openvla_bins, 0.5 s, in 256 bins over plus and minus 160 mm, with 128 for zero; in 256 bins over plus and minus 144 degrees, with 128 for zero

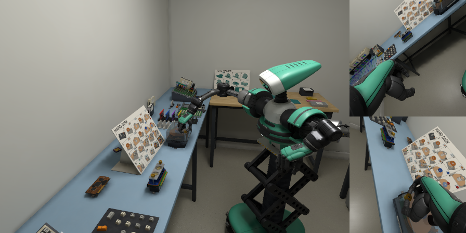R 69 110 1494, 3 93 36, -86 21 -46, 8, tips 18 31 106, 18 63 108, 7 45 63, -10 42 56, -22 42 51. L 448 216 890, 3 93 38, 97 6 -24, 21, tips 15 -22 125, 15 -72 126, 7 -43 74, -10 -40 66, -21 -39 60. Base. Camera 762, -2 -93 -37

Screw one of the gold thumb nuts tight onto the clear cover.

129 128 128 129 176 147 0 128 128 128 128 128 128 128 128 128 128 128 128 128 128 128 128 128 128 128 128 128 55 128 128 128 128 128 128 128 128 128 128 128 128 128 128 128 128 128 128
